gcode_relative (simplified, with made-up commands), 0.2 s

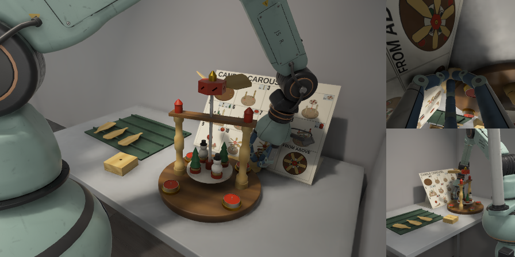R 464 -230 36, 10 26 -96, -93 36 0, 8, tips 0 -12 147, 10 6 147, -10 6 147. Base. Camera -150 -400 399, 77 50 -40, 55 -84 1

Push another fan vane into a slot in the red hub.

G91 G1 X-0.1 Y1.0 Z-2.2 A0.0 B0.0 C0.0 S7.2
